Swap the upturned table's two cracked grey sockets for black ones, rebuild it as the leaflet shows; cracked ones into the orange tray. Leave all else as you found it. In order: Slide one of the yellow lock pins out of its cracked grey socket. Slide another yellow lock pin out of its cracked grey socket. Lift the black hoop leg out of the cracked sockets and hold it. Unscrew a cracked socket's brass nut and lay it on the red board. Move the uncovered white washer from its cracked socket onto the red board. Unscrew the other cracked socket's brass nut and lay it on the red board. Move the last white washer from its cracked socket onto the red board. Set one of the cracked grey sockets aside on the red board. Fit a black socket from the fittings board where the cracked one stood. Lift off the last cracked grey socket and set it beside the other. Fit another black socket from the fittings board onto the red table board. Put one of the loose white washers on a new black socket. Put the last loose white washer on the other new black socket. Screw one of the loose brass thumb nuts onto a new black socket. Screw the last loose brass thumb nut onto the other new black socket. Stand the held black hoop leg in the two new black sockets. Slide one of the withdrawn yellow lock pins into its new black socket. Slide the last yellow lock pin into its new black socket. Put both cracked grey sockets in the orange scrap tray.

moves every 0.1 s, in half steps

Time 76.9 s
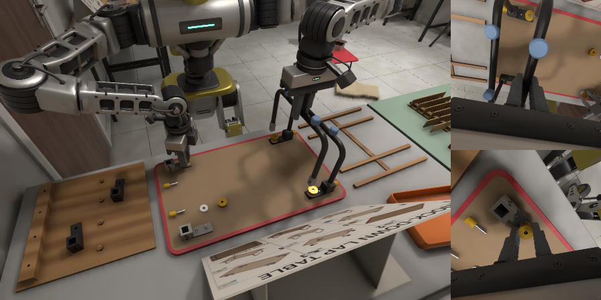C547 R467644370500600500515500599023e400567353 L543599367500600500406500467013e594549418

hold
R500500500500500500510
hold
hold
hold
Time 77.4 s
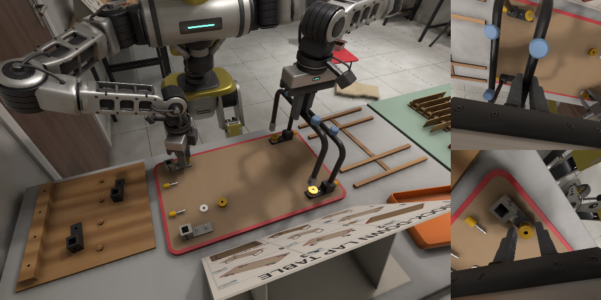C547 R467644370500600500515500599033e400567353 L543599368500600500406500467013e594549418

R500500500500508500500
R500500500500546500500
R500500500500588500500e499510502
R501500498500608500500
R500500500500610500500
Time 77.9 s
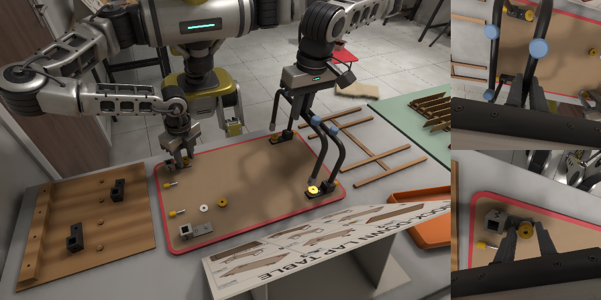C547 R467644370500600500572500569033e400569353 L543600368500600500406500467013e594549418

R500500500500610500500
R500500500500610500500e496510502
R500500500500612500500
R500500500500612500500
R500500500500610500500
